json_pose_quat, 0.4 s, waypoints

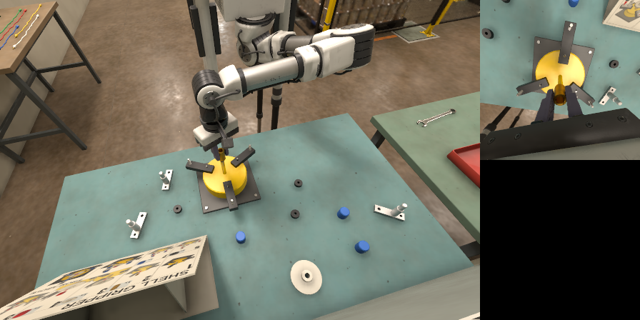R 592 -208 170, 1 0 -100, 40 -91 0, 21. Base. Camera 998 -224 679, -58 10 -81, 24 97 -5
{"arm": {"position": [0.592, -0.208, 0.170], "rotation": [0.001, 0.978, 0.207, 0.004], "gripper": 0.021}, "base": [0.000, 0.000, 0.000]}

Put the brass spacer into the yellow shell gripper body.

{"arm": {"position": [0.591, -0.208, 0.142], "gripper": 0.000}}
